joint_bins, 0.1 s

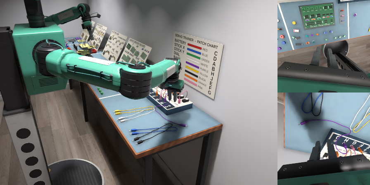R joints 88 59 -97 98 -94 68 7, 633 -339 138, 20 13 -97, -54 84 0, 19. L joints 122 88 -97 126 -70 95 -157, 410 395 344, 13 -21 -97, -33 -93 16, 19. Torso joints 698. Base. Camera 27 -1152 669, 40 80 -44, 90 -44 0

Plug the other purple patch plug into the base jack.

127 132 126 135 112 120 160 44 128 128 128 128 128 128 128 44 128 128 128 128
